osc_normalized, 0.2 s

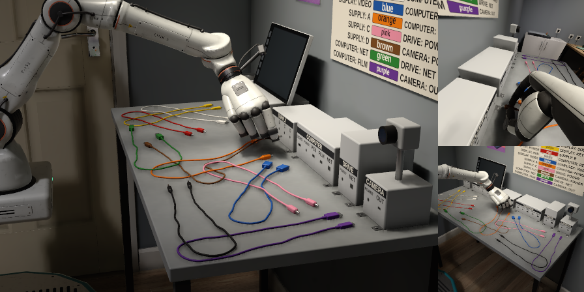R 774 -225 834, 43 -4 -90, -7 -100 1, 0, tips 24 52 154, 26 79 157, 9 64 88, -15 62 79, -32 60 72. Base. Camera 260 -1712 1327, 23 92 -31, 97 -24 -1

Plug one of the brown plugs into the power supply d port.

[0.062, -0.005, -0.008, 0.002, 0.001, -0.012, 1.00, -0.001, 0.026, -0.013, 0.001, -0.025, -0.018, 0.000, 0.000, 0.000, 0.000, 0.000, 0.000, 0.000, 0.000, 0.000, 0.000, 0.000, 0.000]
